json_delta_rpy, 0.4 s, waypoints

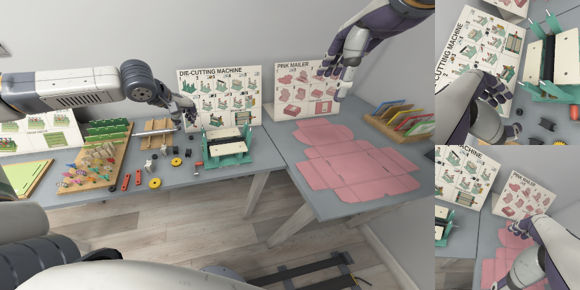R 480 -137 405, 0 0 -100, 100 0 0, 96, tips 15 -12 123, 21 106 124, 4 106 125, -13 107 122, -28 104 102. L 529 234 192, 9 11 -99, -87 49 -3, 42, tips 15 -19 124, 21 -75 126, 4 -76 125, -12 -76 122, -28 -78 109. Base. Camera 128 19 540, 67 16 -72, 23 -97 0

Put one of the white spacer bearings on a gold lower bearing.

{"right": {"position": {"x": 0.5, "y": -0.5, "z": -0.2}, "rotation": {"roll": -0.1, "pitch": 0.0, "yaw": 0.0}}, "left": {"position": {"x": -1.3, "y": 76.5, "z": -50.5}, "rotation": {"roll": -3.2, "pitch": 3.6, "yaw": -27.2}, "grip": 0.44, "thumb": {"thumb_x": 0.2, "thumb_y": 0.3, "thumb_z": 0.0}, "index": {"index_x": 0.0, "index_y": -0.3, "index_z": 0.0}, "middle": {"middle_x": 0.6, "middle_y": -0.2, "middle_z": -0.2}, "ring": {"ring_x": 0.0, "ring_y": 0.2, "ring_z": 0.0}, "little": {"little_x": 0.1, "little_y": -0.5, "little_z": 0.0}}}
